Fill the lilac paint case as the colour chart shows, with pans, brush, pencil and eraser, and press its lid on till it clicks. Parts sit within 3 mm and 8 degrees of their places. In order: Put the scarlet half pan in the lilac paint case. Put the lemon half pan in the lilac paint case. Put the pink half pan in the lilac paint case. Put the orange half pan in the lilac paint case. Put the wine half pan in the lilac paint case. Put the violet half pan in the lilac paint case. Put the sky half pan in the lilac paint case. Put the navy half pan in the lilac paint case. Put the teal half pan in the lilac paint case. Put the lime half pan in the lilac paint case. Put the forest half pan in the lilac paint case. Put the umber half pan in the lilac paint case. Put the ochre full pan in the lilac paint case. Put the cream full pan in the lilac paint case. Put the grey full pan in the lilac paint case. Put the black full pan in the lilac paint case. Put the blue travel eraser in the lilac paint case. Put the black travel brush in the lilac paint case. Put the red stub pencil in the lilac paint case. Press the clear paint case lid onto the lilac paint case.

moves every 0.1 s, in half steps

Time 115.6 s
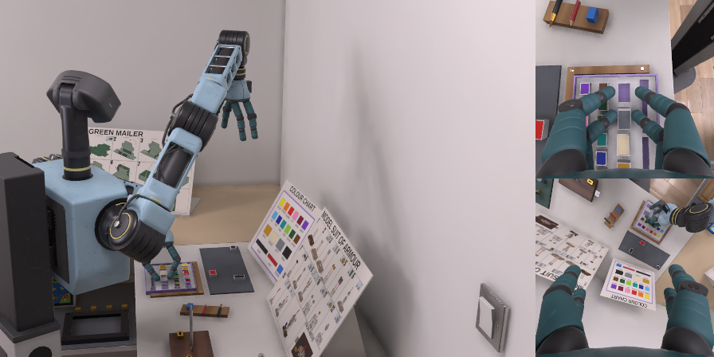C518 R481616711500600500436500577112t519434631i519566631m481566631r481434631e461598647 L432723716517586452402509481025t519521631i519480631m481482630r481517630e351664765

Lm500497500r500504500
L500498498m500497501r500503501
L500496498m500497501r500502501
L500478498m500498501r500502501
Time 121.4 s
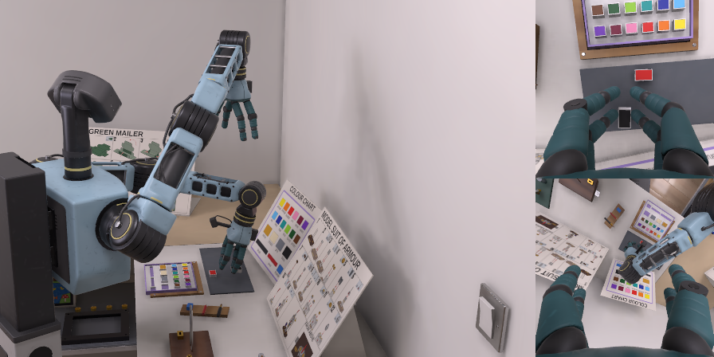C518 R481616711500600500436500577112t519434631i519566631m481566631r481434631e461598647 L476717726470596499493499600012t519514631i519486631m481483632r481517632e417657736

L391470476507598509500m500502500
L369486470509620511500e441462574
L356494467511632513500m500503499r500498499e440456566
L350498464513636513500r500497499e441454558
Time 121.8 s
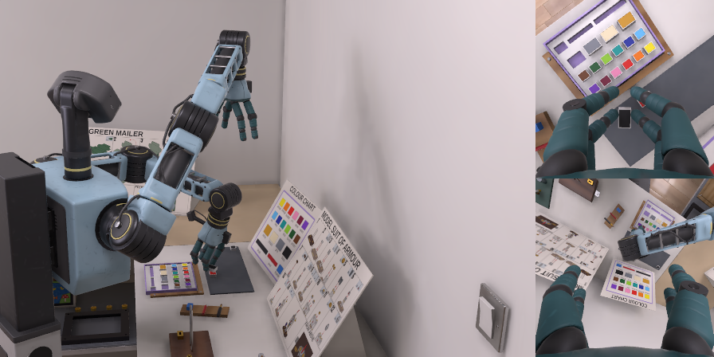C518 R481616711500600500436500577112t519434631i519566631m481566631r481434631e461598647 L458714723474594523551494586013t519515631i519485631m481484632r481517632e409652748

L350500462515636511500m500503499e442462550
L360502463515626509500m500503499e451470539
L378508465513610505500r500497499
L411524472509582505500m500504499r500496499
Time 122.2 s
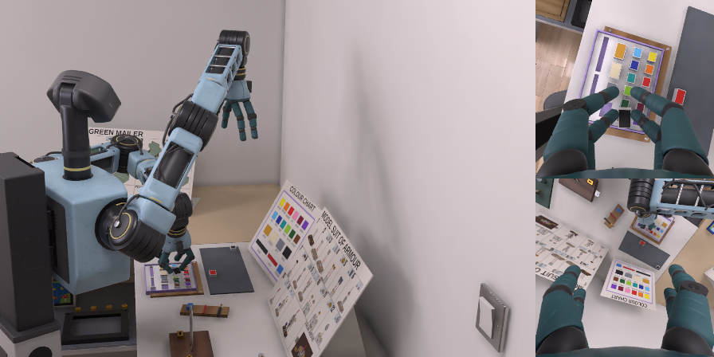C518 R481616711500600500436500577112t519434631i519566631m481566631r481434631e461598647 L438715718493590542593490536014t519515631i519485631m481484632r481516631e400646755

L442538481506552503500
L469534489
L487522493r500496499
hold
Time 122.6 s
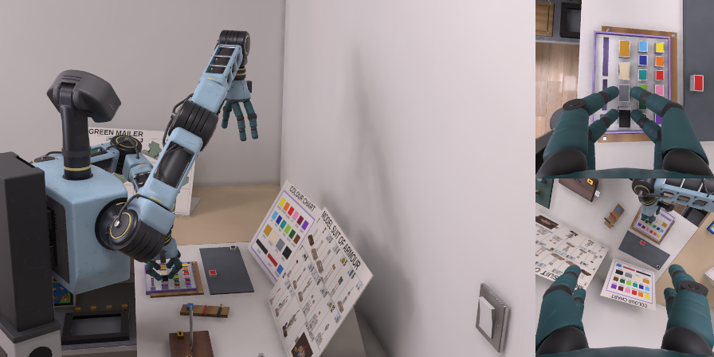C518 R481616711500600500436500577112t519434631i519566631m481566631r481434631e461598647 L433720716499589545597491521014t519515631i519485631m481484632r481516632e399648756

Lm500504498
Lr500495498
L498500498m500505498
hold
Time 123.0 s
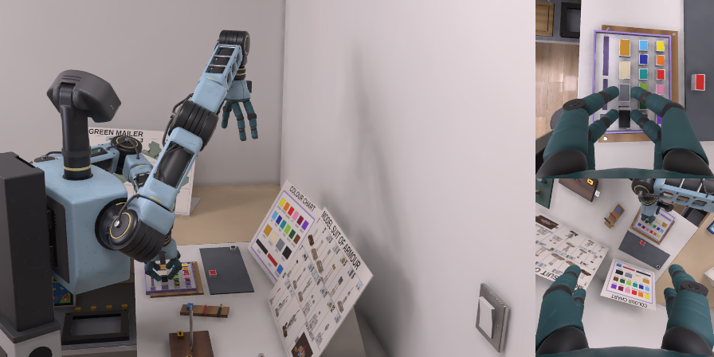C518 R481616711500600500436500577112t519434631i519566631m481566631r481434631e461598647 L433720716499589545597491521014t519515631i519485631m481484631r481516631e399648755

hold
L498508498
L498516500
L498522500r500495498
L500520500
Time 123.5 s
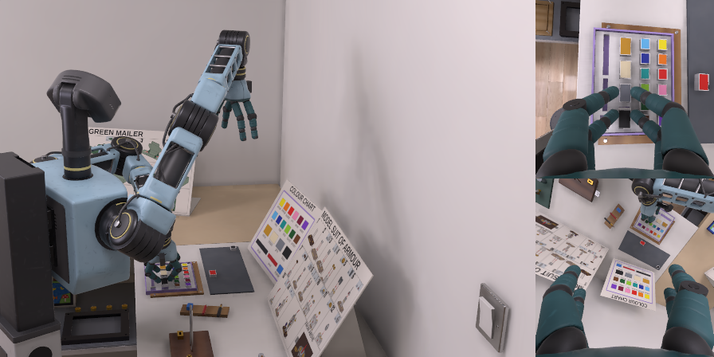C518 R481616711500600500436500577112t519434631i519566631m481566631r481434631e461598647 L432722716498589545597491521014t519515631i519485631m481484631r481516631e399649755

L500512498m500506498
hold
Lr500494498
Lr500494499
